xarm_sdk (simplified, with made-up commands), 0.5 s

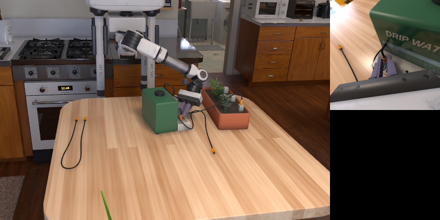R 751 202 65, 59 -50 -64, -64 -77 1, 12. Base. Camera 2189 -178 737, -90 19 -40, 19 98 4
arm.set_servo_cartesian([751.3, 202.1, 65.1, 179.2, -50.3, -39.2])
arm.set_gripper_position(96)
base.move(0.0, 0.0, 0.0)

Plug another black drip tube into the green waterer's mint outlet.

arm.set_servo_cartesian([752.5, 201.8, 46.8, 179.0, -48.1, -38.8])
arm.set_gripper_position(2)
